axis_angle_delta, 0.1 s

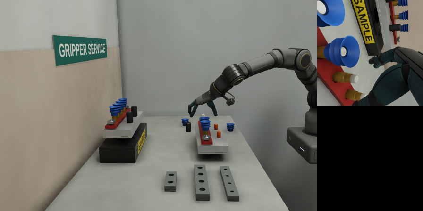R 593 169 131, -1 -52 -85, 100 -5 1, 81, tips 13 -10 103, 20 88 105, 6 89 105. Base. Camera 657 1385 413, 9 -98 -20, -100 -9 -3

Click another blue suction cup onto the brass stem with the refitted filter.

position: -0.2 -0.3 0.6; rotation: 0.59 -0.30 -0.75 2.7; gripper: 7.6; thumb: 0.0 1.0 0.1; index: 0.0 -0.5 0.0; middle: 0.0 -0.5 0.0
